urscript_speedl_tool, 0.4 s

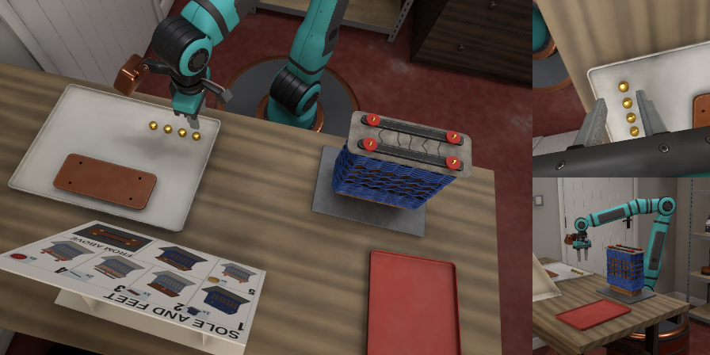R -130 715 473, 0 100 0, -25 0 -97, 39. Base. Camera 826, 4 91 40, 100 -5 0

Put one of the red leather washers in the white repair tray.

speedl(in_tool([0.162, -0.003, -0.181, -0.01, 0.01, -0.02]), a=5)
rq_move(165)
set_base([0.000, 0.000, 0.000])
